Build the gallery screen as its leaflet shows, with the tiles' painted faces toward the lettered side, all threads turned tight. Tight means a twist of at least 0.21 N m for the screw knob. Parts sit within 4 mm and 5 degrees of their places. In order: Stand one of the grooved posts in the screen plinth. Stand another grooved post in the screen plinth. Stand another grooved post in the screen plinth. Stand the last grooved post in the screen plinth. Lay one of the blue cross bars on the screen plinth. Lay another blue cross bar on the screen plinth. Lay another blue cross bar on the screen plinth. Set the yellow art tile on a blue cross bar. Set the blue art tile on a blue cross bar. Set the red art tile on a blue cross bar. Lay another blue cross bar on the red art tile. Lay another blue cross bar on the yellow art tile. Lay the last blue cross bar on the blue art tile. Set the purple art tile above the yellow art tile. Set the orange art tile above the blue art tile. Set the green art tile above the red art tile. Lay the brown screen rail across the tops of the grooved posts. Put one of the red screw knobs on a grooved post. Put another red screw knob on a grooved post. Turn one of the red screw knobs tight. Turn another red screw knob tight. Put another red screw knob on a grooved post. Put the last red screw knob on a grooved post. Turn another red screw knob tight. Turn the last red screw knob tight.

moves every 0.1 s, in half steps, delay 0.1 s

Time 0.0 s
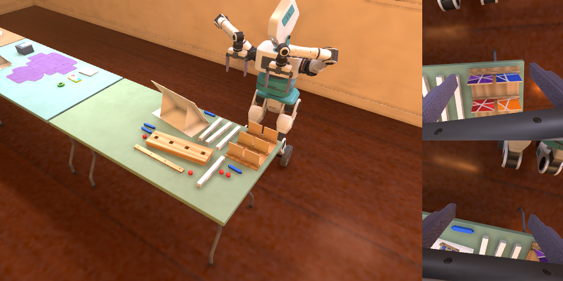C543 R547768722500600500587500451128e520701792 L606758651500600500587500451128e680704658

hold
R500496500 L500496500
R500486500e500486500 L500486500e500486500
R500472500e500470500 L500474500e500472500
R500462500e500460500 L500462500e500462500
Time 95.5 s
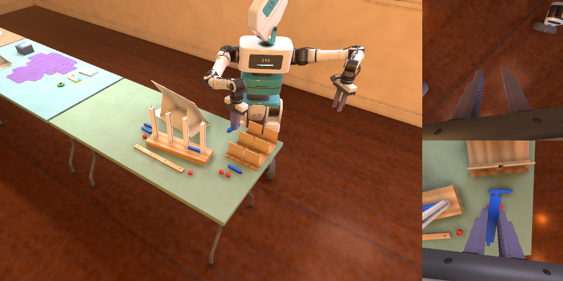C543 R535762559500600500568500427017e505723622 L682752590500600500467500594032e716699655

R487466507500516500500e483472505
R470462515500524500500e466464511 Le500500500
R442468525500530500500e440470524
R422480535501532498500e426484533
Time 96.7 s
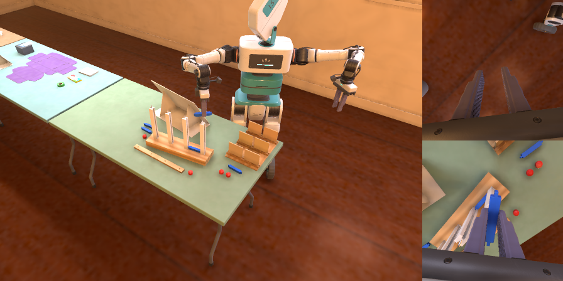C543 R490754579500600500511500401017e468710647 L682751590500600500467500594032e716699655

R398504545500534500500
R400504543502534501500
R405510543502534501500
R416520538500534500500
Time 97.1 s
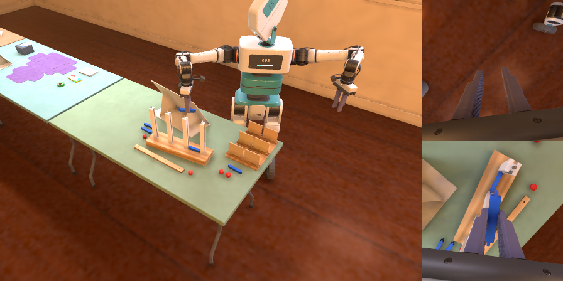C543 R467755589501600500484500401017e459711660 L682752590500600500467500594032e716699655

R438532527500530500500
R459540516500526503500
R481538508500518503500
R495528503500510500500
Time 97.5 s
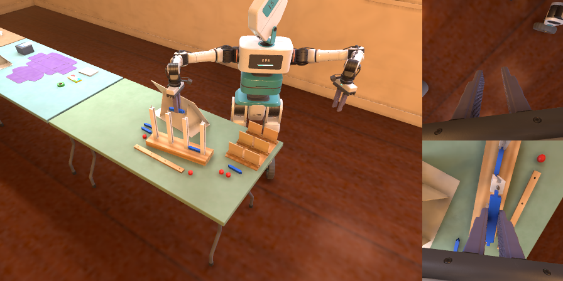C543 R453763596500600500460500408017e455715669 L682751590500600500467500594032e716699655

R499514502
R500506500500502500500
hold
hold
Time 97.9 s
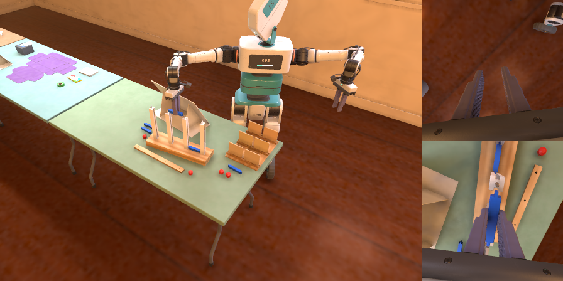C543 R452766596500600500457500410017e455716669 L682752590500600500467500594032e716699655

R503506500
R503518500
R503534500
R500550500497500500500
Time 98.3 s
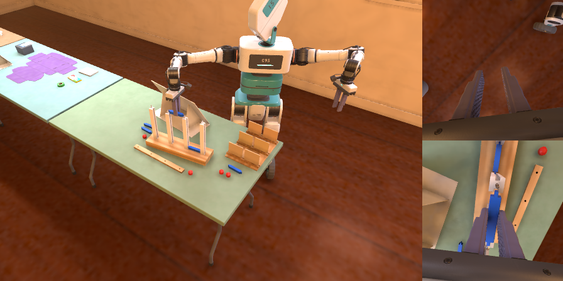C543 R453768596500600500457500410017e455716669 L682752590500600500467500594032e716699655

R500572500496500502500
R500588500496500502500e492514519
R500594500493500502500
R500596500493500502500
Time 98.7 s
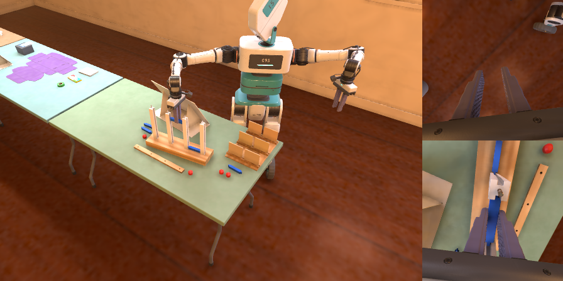C543 R453783596499600498457498410017e454720672 L682751590500600500467500594032e716699655

R498596499493500502500
R498596499493500502500
R500596500
R500594500
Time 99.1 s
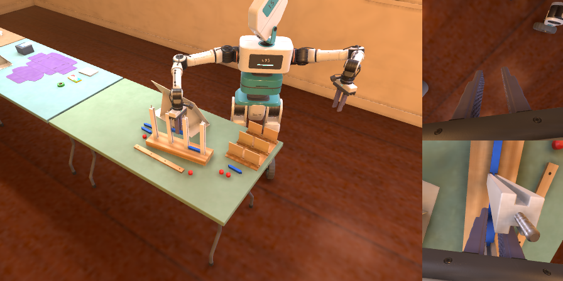C543 R453807596497600493457492410017e454726674 L682752590500600500467500594032e716699655

R500588500499500502500
R500578500
R500552500e506510487
R500528500
